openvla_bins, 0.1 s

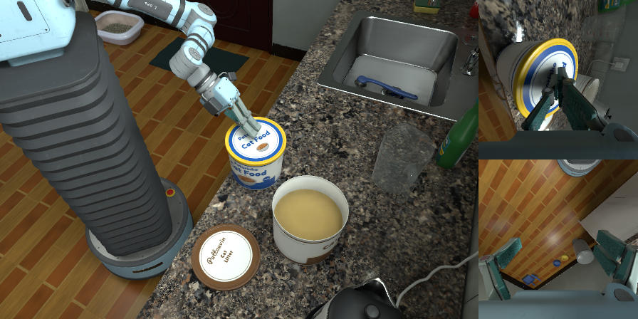R -589 192 640, 6 62 78, 95 -28 14, 120. L 33 -77 892, 69 66 30, 58 -25 -78, 0. Camera 1713, -6 -62 -78

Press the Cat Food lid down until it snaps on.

128 128 128 128 128 128 255 128 128 128 128 128 128 0
